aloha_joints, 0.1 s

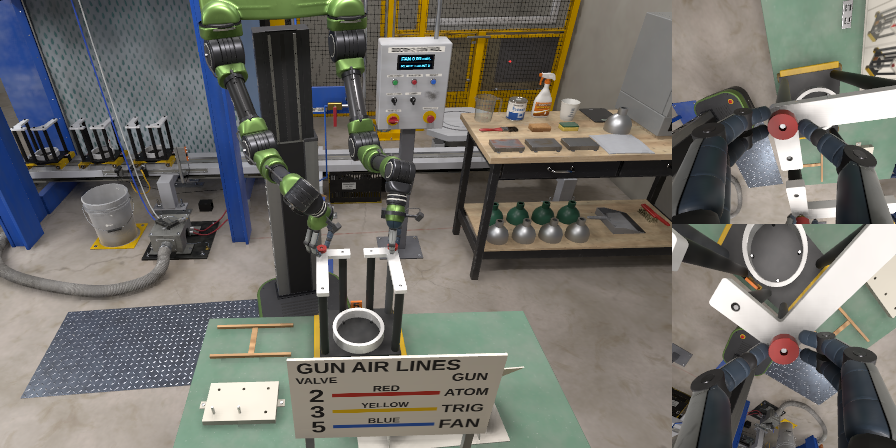R joints -15 44 51 39 -108 77, 657 -4 345, 0 0 -100, 59 -81 1, 32, tips 0 -25 145, 12 24 147, -12 25 147. L joints 3 29 78 18 -72 152, 699 218 346, -1 0 -100, 91 -42 -1, 30, tips 0 24 145, 12 -23 146, -12 -23 147. Torso joints 835. Base. Camera 1797 -202 1221, -81 17 -56, 22 97 -2
[0.047, 0.509, 1.360, 0.319, -1.254, 2.656, 0.24, 0.000, 0.024, 0.145, 0.012, -0.023, 0.146, -0.012, -0.023, 0.147, -0.255, 0.772, 0.897, 0.673, -1.879, 1.339, 0.25, 0.000, -0.025, 0.145, 0.012, 0.024, 0.147, -0.012, 0.025, 0.147, 0.835, 0.000, 0.000, 0.000]

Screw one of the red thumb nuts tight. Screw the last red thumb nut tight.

[0.029, 0.492, 1.385, 0.215, -1.210, 2.822, 0.24, 0.000, 0.024, 0.145, 0.012, -0.023, 0.146, -0.012, -0.023, 0.146, -0.261, 0.818, 0.814, 0.647, -1.948, 1.193, 0.25, 0.000, -0.024, 0.145, 0.012, 0.024, 0.147, -0.012, 0.024, 0.147, 0.835, 0.000, 0.000, 0.000]
